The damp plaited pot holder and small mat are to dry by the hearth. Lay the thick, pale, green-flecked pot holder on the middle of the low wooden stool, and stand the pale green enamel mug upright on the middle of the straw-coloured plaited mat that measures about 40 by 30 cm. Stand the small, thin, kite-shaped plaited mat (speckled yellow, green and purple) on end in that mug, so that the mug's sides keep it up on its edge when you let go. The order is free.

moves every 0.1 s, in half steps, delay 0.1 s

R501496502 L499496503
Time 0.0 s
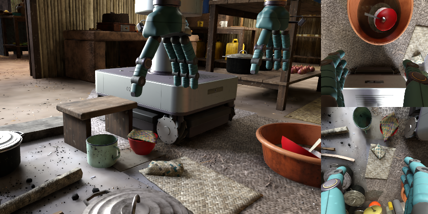C515 R503535469500600500566501575202t500381732i537616735m500616735r463616735e538344487 L610524540499600500433500426202t500620732i537383734m500383734r463383734e635338584

R500498500 L498498501
R500502500e498510501 L500504500e500512500
R499504503e500512500 L500506500e501514502
Re500508500
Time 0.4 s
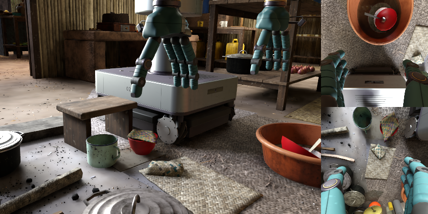C515 R503536469500600500566500575202t500381732i537616735m500616735r463616735e538344487 L610525540499600500433500426202t500620732i537383734m500383734r463383734e635338584

hold
hold
hold
hold
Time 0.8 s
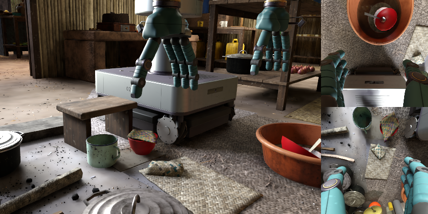C515 R503536469500600500566500575202t500381732i537616735m500616735r463616735e538345487 L610525540499600500433500426202t500620732i537383734m500383734r463383734e635339584

R501516504497510499500t500503500i500496500m500496500r500496500
R503538507497520499500t500509500i500491500m500491500r500491500
R502558512496528500500t500511500i500489500m500489500r500489500
R505568513495532498500t500510500i500489500m500489500r500489500
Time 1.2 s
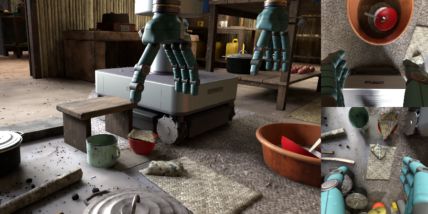C515 R504542469500600499573501568194t500387732i537609735m500609735r463609735e537348487 L610525540499600500433500426202t500620732i537383734m500383734r463383734e635339584

R505572513492536497500t500508499i500489499m500489499r500489499
R505574513492536497500t500507499i500489499m500489499r500489499
R506572515492536497500t500506500i500489500m500489500r500489500
R506574515492536497500t500507500i500488500m500488500r500488500 L501498502
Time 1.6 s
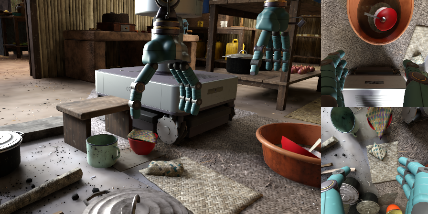C515 R505557471501600495588502547169t500397732i537595734m500595734r463595734e532362489 L610525540499600500433500426202t500620732i537383734m500383734r463383734e635339584

R506574515492536497500t500508500i500494500m500494500r500494500
R505574513493536498500t500509500i500495500m500495500r500495500
R505572513493534498500t500509499i500496500m500496500r500496500
R505570513492534497500t500509499
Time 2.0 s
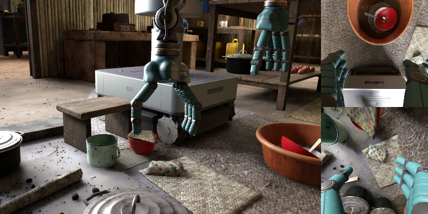C515 R506574474500600492598502522152t500406732i537586734m500586734r463586734e528377493 L610525540499600500433500426202t500620732i537383734m500383734r463383734e635339584

R504570511492534497500t500504500i500495500m500495500r500495500
R504566511492530497500t500499500i500499500m500499500r500499500
R504552509493522498500t500502500
R501534508493516498500t500510501i500496501m500496501r500496501
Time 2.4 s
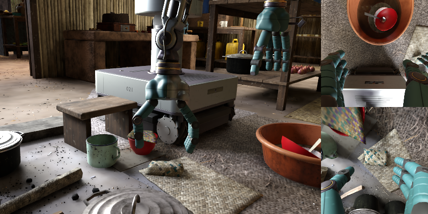C515 R507589476499599488600500499143t500411732i537582734m500582734r463582734e523391500 L610525540499600500433500426202t500620732i537383734m500383734r463383734e635339584

R503516503t500503500i500501500m500501500r500501500
R501504502497502499500t500501500i500501500m500501500r500501500
hold
hold
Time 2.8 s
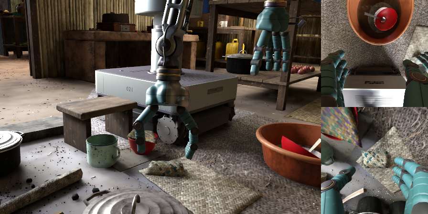C515 R507592476499599486600500493139t500415732i537582735m500582735r463582735e523397504 L610525540499600500433500426202t500620732i537383734m500383734r463383734e635339584

hold
hold
R498494501
R498492501
hold
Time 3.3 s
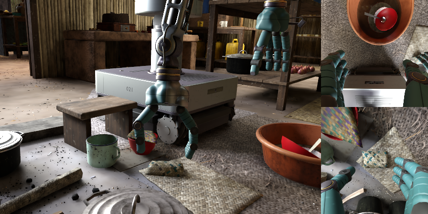C515 R507592477499599486600500494139t500415732i537582735m500582735r463582735e523397504 L610525540499600500433500426202t500620732i537383734m500383734r463383734e635339584

hold
hold
R505518502506502500500
R509538501511504500500
R504550494508504499500
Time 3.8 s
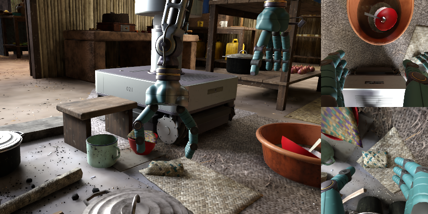C515 R507593477499599488600500493140t500415732i537583735m500583735r463583735e520398503 L610525540499600500433500426202t500620732i537383734m500383734r463383734e635339584

R502550493
R499544496
R499534498
R499518498
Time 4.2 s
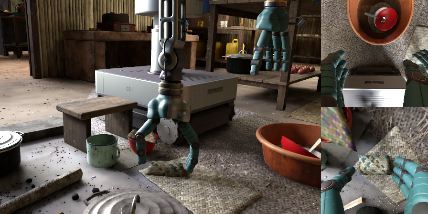C515 R508605476497600492600502492140t500415732i537583735m500583735r463583735e502409508 L610525540499600500433500426202t500620732i537383734m500383734r463383734e635339584

R500506500
hold
Rt500502500i500498500m500498500r500498500
Rt500507500i500493500m500493500r500493500
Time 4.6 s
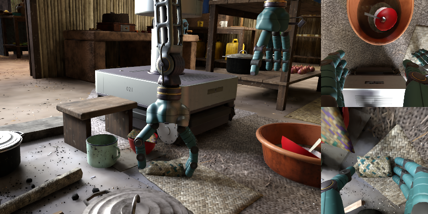C515 R508608476499600492600500491140t500415732i537583735m500583735r463583735e498413511 L610525540499600500433500426202t500620732i537383734m500383734r463383734e635339584

Rt500512500i500488500m500488500r500488500
Ri500488500m500488500r500488500
Rt500507500i500488500m500488500r500488500
Rt500493500i500488500m500501500r500501500
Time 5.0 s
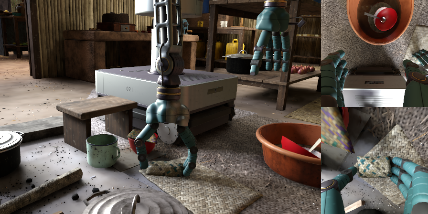C515 R508608476499600491600500491122t500423732i537573734m500573735r463573735e498413511 L610525540499600500433500426202t500620732i537383734m500383734r463383734e635339584

Rt500498500i500501500m500499500r500499500
Rt500504500m500498500r500498500
Rt500513500i500497500m500491500r500492500
R501480502i500494500r500492500
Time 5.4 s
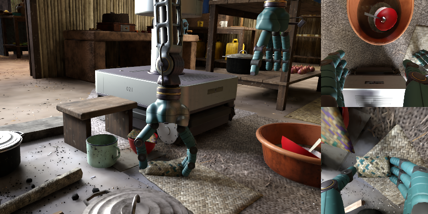C515 R508608476499600491600500491124t500420732i537568734m500572735r463571735e498413511 L610525540499600500433500426202t500620732i537383734m500383734r463383734e635339584

R501462502t500511500i500492500m500491500r500492500
R499446498t500511500i500496500m500490500r500492500
R498440501
R498446501 L499496503
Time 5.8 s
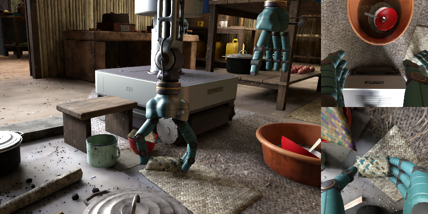C515 R508602476500600490600499491120t500422732i537565735m500571735r463568735e505406505 L610525540499600500433500426202t500620732i537383734m500383734r463383734e635339584

R501458502e531466480
R501476502e514484491
Re501496497
hold
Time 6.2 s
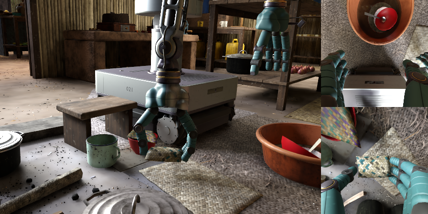C515 R508594476500600490600499491120t500422732i537565735m500571735r463568735e514397501 L610525541499600500433500426202t500620732i537383734m500383734r463383734e635339584

hold
R487472516500508500500
R471446530500516500500
R455422539500524500500
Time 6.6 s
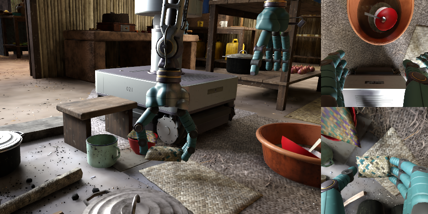C515 R507592477500600491599500489120t500422732i537565735m500571735r463568735e516396500 L610525541499600500433500426202t500620732i537383734m500383734r463383734e635339584

R448412543501530502500
R444408549501532504500
R443408554503532503500
R440414557503534503500
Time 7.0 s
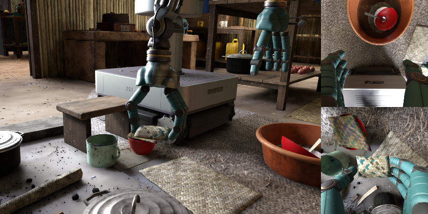C515 R497575485499600490595498470120t500422732i537565735m500571735r463568735e528382496 L610525541499600500433500426202t500620732i537383734m500383734r463383734e635339584

R435422559503536501500
R429434566503536501500
R422444570503536501500e467476474
R417458574503536501500
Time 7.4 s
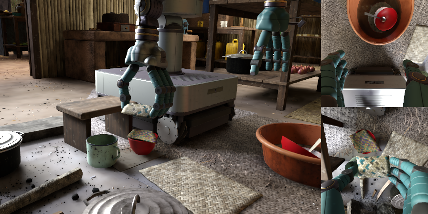C515 R484560498496600491585498447120t500422732i537565735m500571735r463568735e527371490 L610525541499600500433500426202t500620732i537383734m500383734r463383734e635339584

R416470577503536501500
R412482578503536501500
R413490580503536501500
R413496580503534501500
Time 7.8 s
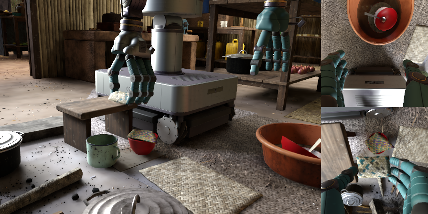C515 R467553513494600493568499427120t500422732i537565735m500571735r463568735e516371486 L610525541499600500433500426202t500620732i537383734m500383734r463383734e635339584

R415500579502532499500
R413500580502532499500e406536499
R413500580503534501500e403534503
R420502575501536502500
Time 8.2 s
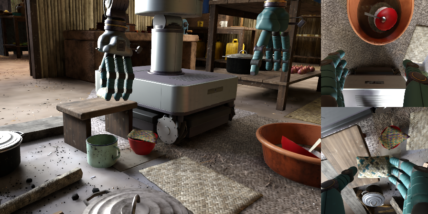C515 R448554530493600495548499412120t500422732i537565735m500571735r463568735e496378484 L610525541499600500433500426202t500620732i537383734m500383734r463383734e635339584

R427508568501534502500
R443522554503522501500
R462536534502510499500
R481538518
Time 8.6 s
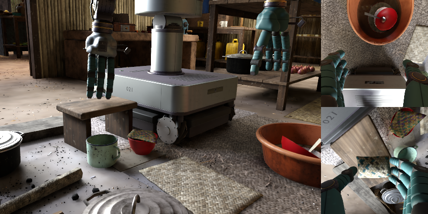C515 R433557544492600498528500404120t500422732i537565735m500571735r463568735e477384486 L610525541499600500433500426202t500620732i537383734m500383734r463383734e635339584

R493530505498500501500t500509500i500498500m500493500r500495500
R502516499t500503500i500499500m500498500r500498500
Rt500499500i500501500m500501500r500501500
R500496500501500502500t500499500m500501500r500501500
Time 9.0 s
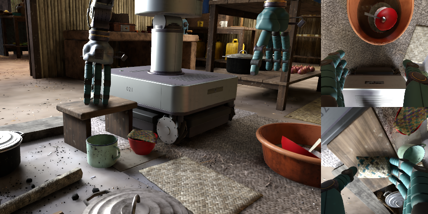C515 R431564546492600497526499404121t500422732i537565735m500571735r463568735e473390490 L610525541499600500433500426202t500620732i537383734m500383734r463383734e635339584

Rt500498500i500502500m500502500r500502500
Rt500498500i500503500m500502500r500503500
Rt500494500i500508500m500507500r500508500
Rt500493500i500515500m500509500r500512500
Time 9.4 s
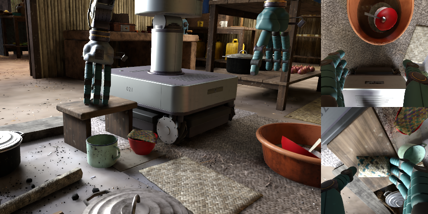C515 R431564546491600498526500403125t500420732i537567735m500573735r463570735e473390490 L610525541499600500433500426202t500620732i537383734m500383734r463383734e635339584

Rt500495500
Rt500499500
Rt500501500
hold
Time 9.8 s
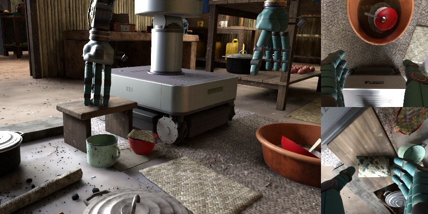C515 R431564546491600498526500404138t500415732i537581735m500581735r463581735e473390490 L610525541499600500433500426202t500620732i537383734m500383734r463383734e635339584

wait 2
R499466498
R502436493499502498500
R506424476499508496500
R514438458500518494500e469422465
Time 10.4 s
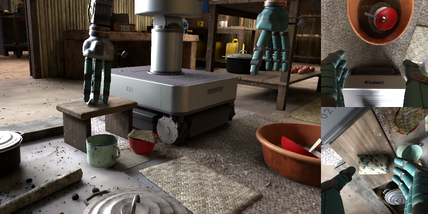C515 R431557545492600497526500403137t500416732i537582735m500581735r463582735e474385487 L610525541499600500433500426202t500620732i537383734m500383734r463383734e635339584

R519460437500528489500e446420469
R523482425501534485500
R524496416498536484500
R525500414498536484500
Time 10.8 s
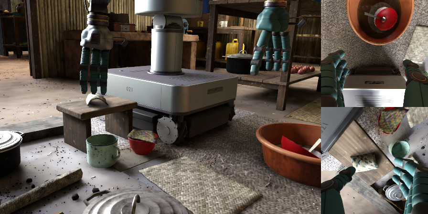C515 R435549534497600498508498400137t500416732i537582735m500581735r463582735e465370481 L610525541499600500433500426202t500620732i537383734m500383734r463383734e635339584

R527502413498538484500
R524502416498538484500
R521508421497536482500
R521516426495536482500
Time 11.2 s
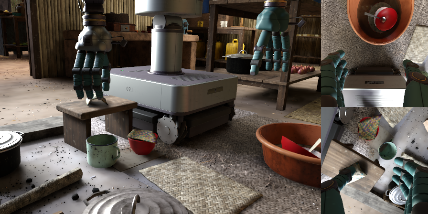C515 R440550516505600497481498402138t500416732i537582735m500581735r463582735e447360481 L610525541499600500433500426202t500620732i537383734m500383734r463383734e635339584

R518526433496536484500
R518538440496532484500
R514562446496520489500
R512586453
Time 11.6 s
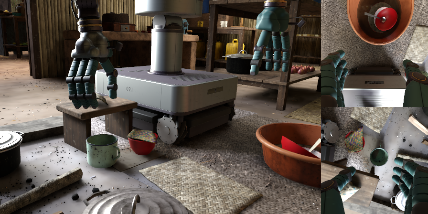C515 R445556502513599494458501409138t500416732i537582735m500582735r463582735e430361488 L610525541499600500433500426202t500620732i537383734m500383734r463383734e635339584

R513596467
R506590483
R502570495
R501548497
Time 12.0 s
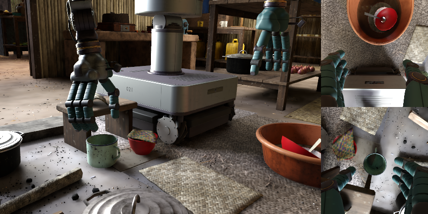C515 R446575495516599494455502411138t500416732i537582735m500581735r463582735e424378500 L610525540499600500433500426202t500620732i537383734m500383734r463383734e635339584

R502524499
hold
hold
hold
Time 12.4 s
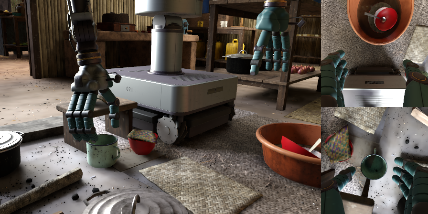C515 R447582494516598493455501411138t500416732i537582735m500582735r463582735e424386504 L610525541499600500433500426202t500620732i537383734m500383734r463383734e635339584

R501520502t500504500i500497500m500498500r500498500
R499542503t500506500i500495500m500496500r500496500
R500556504
R498554501i500496500m500496500r500496500
